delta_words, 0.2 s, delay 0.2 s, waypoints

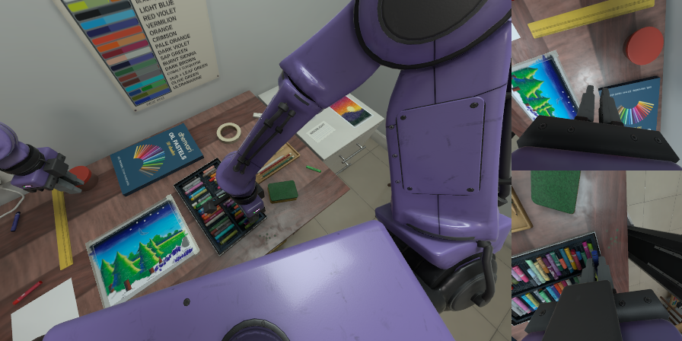R -11 555 158, 13 98 -16, 56 -20 -80, 9. L -509 493 223, 0 100 0, -15 0 99, 14. Base. Head -17 61. Camera 636, 0 87 49, 100 0 0

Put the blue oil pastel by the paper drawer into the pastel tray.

R left 65 down 34 near 52 tipnear 2 ccw 2 close 3 L right 0 B500500500 E500500
